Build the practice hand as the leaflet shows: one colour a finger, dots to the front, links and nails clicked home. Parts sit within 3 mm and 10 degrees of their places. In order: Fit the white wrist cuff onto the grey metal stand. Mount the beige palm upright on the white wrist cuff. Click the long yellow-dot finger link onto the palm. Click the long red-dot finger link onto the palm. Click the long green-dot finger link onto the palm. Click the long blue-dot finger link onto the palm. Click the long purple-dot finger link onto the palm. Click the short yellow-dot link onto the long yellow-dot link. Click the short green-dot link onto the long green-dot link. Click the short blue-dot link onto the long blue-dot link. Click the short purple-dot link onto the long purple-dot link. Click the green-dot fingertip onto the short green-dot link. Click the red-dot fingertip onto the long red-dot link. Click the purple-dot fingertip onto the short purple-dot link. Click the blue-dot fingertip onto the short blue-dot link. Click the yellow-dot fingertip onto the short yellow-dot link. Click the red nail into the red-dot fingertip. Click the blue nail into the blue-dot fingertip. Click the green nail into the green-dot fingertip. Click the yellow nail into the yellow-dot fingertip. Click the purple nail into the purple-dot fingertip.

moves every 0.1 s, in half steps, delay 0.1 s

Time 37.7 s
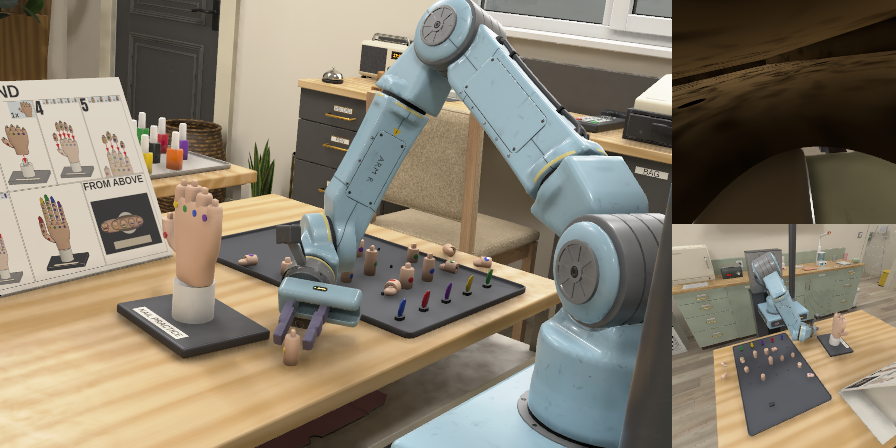C515 R490605506477535409597500476025e540514557

R500472497503500500500
R497470494516500496500
R496478493530500492500
R496484493542500489500
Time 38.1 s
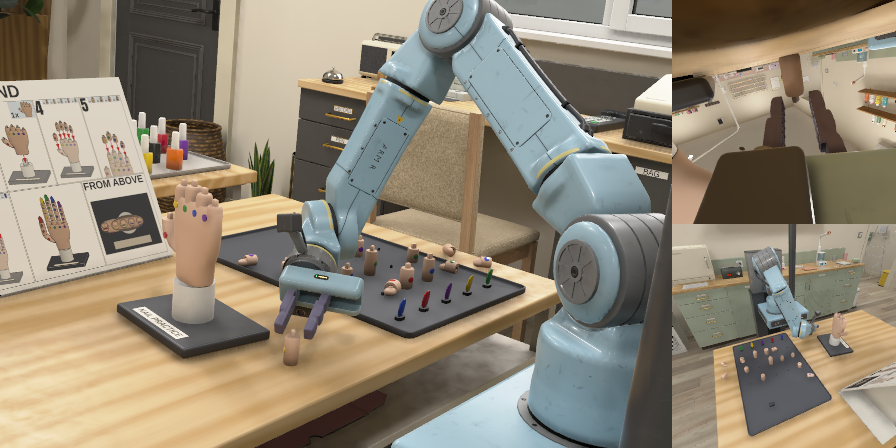C515 R490601505478540411597500476025e540508553

R499488496547500487504
R499492499552502485500
R499494499554502486500
R500494500554500486500
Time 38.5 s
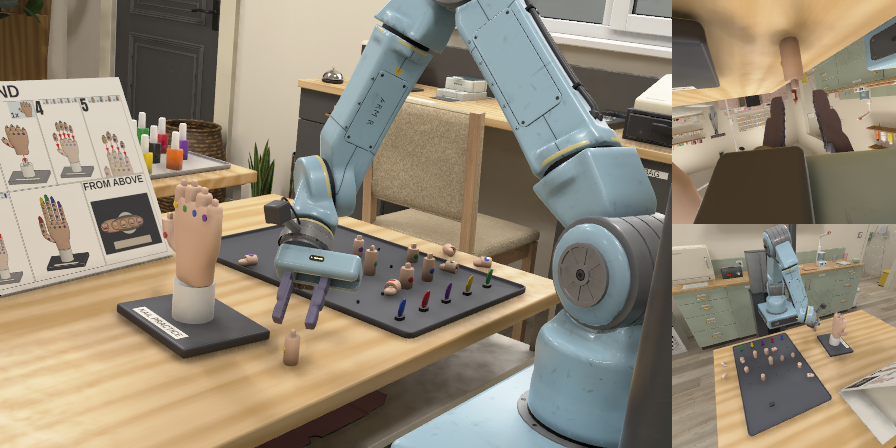C515 R490598504483569430597499475029e537490534

R500494503554500486500
R501494504554500486500e489458402
R501494504554500486500e492466410
R498494504550500487500e490476417
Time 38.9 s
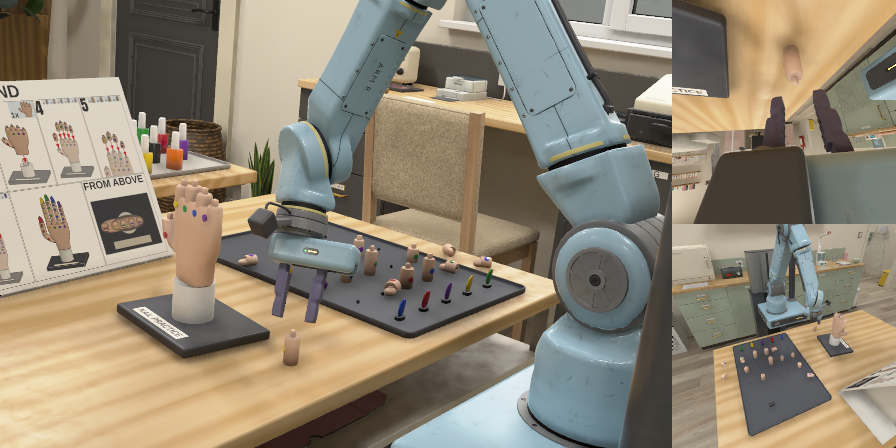C515 R490597505491593463597499475029e534479511

R498496504544500489500e485486424
R500504503533500492500
R500510503522500494500
R501516501513500496500
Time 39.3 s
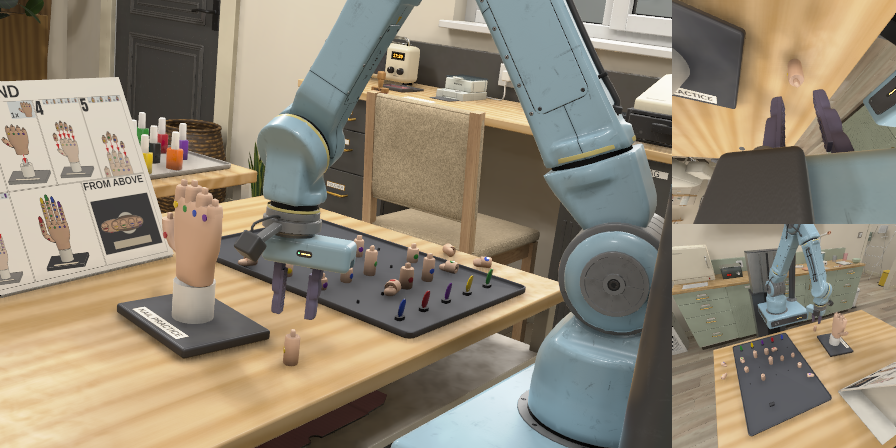C515 R490596505498600494597500475029e531475496

R500514500
R500510500
R500504500
hold
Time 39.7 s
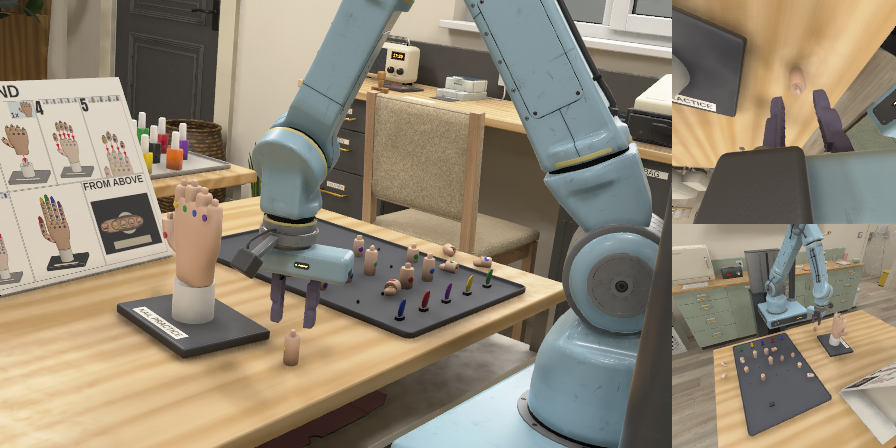C515 R490599506500600500597500475029e528476493

hold
R503516500
R506532500
R506534500
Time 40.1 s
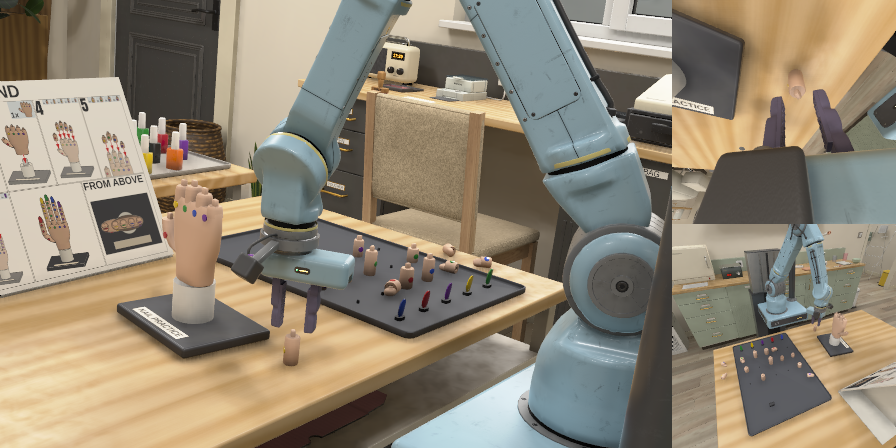C515 R490601506500600500597500475029e527477493

R506526497
R506516497
hold
hold
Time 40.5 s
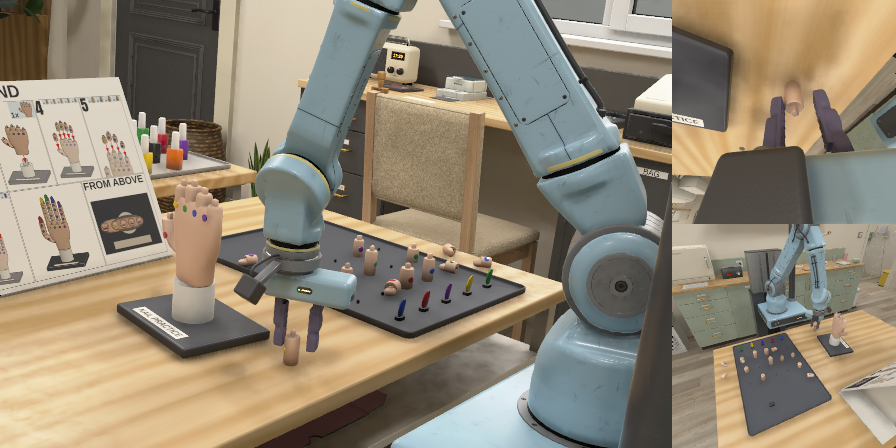C515 R491606505500600500597500475029e522480495

R500498500500500500471
hold
R501500499
hold
hold
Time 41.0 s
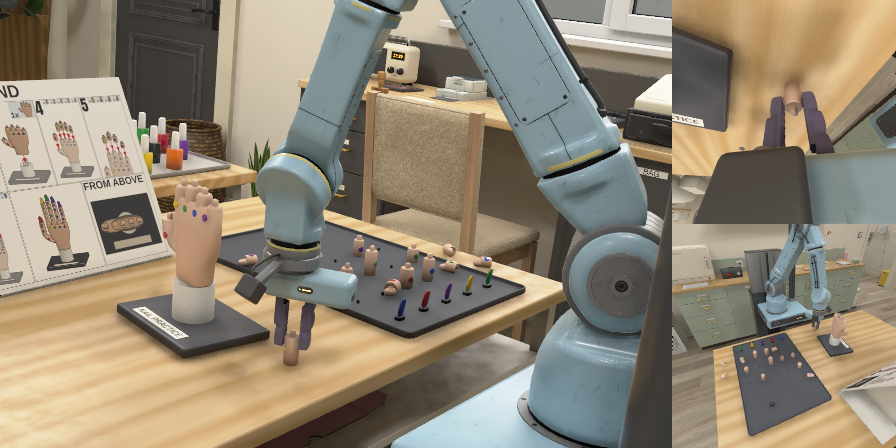C515 R491606505500600500597500475018e523480495

hold
hold
hold
R500490500
R500476500
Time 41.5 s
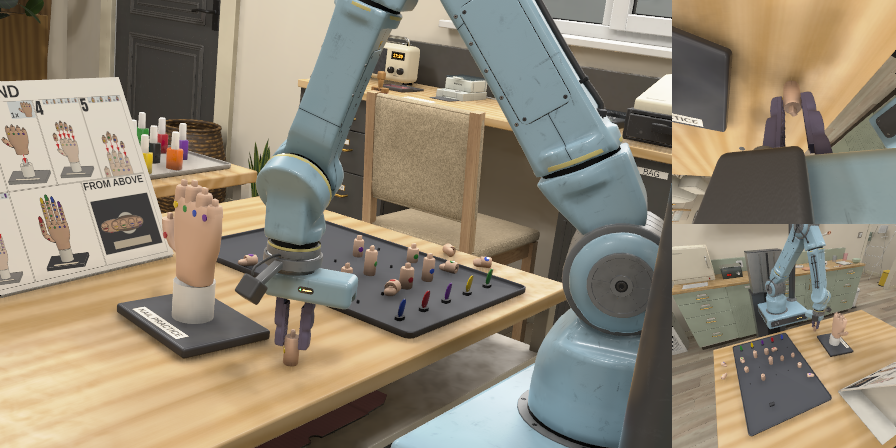C515 R492606505500600500597500475017e523480495

R500454500500498500500
R499436501500494500500
R499414501500488500500
R494398505500482500500
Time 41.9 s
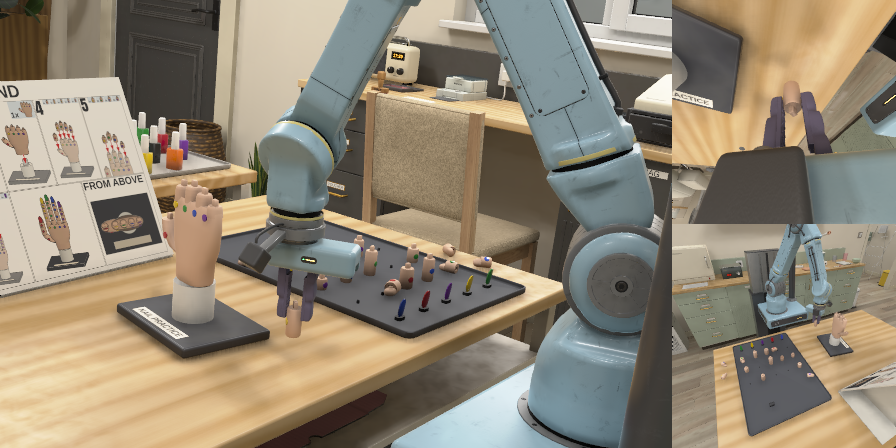C515 R491595505500600500598500478017e530475492

R484388512500478500500
R471388521499476499500
R453394532499476499500
R437408544500476500500
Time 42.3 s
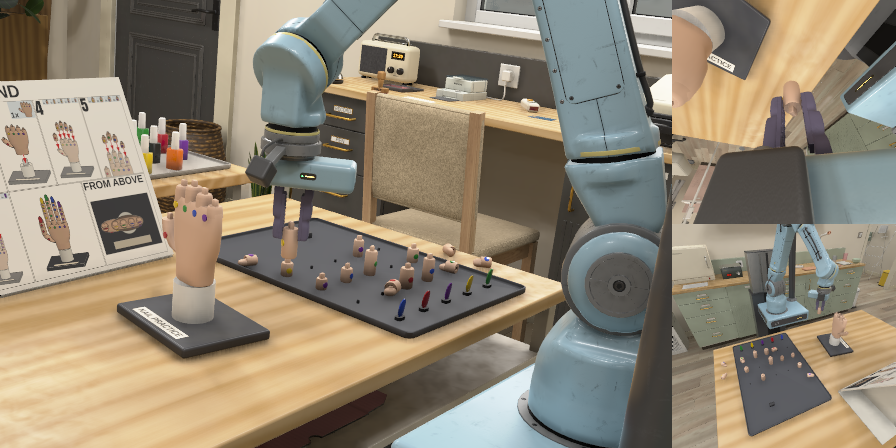C515 R487570508500600499600500494017e546467488

R418432556500476500500
R406456564500476500500
R402468568500476500500
R405468568501476501500e432544551
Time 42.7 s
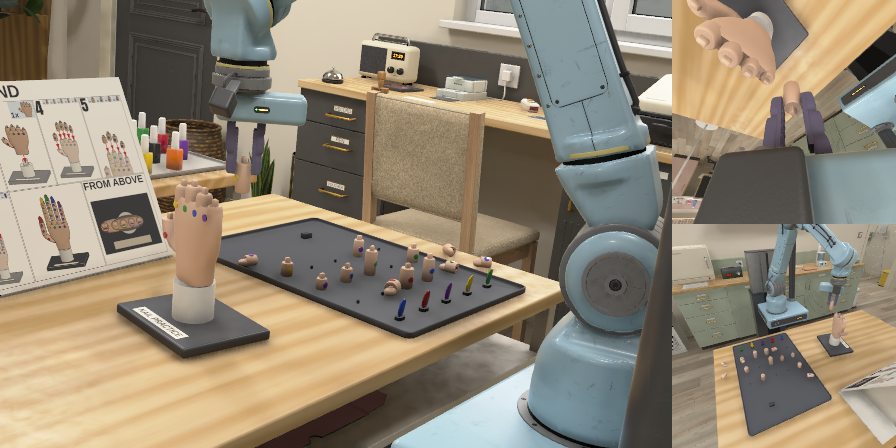C515 R469557520500600499599500513017e540470492

R415472558501480501500
R431480549500486500500
R460508528500492500500
R485534511501496501500
